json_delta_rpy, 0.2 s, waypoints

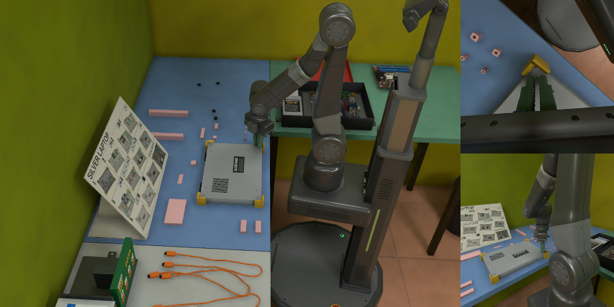R 316 -33 45, 0 0 -100, -82 57 0, 6. Base. Camera 95 1314 1151, 18 -74 -65, -97 -24 0

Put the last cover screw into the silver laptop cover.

{"arm": {"position": {"x": -1.3, "y": -0.2, "z": -1.3}, "rotation": {"roll": 0.4, "pitch": -0.2, "yaw": 0.0}, "grip": 0.07}, "base": {"forward": -0.2, "left": 0.1, "turn_left": 0.0}}
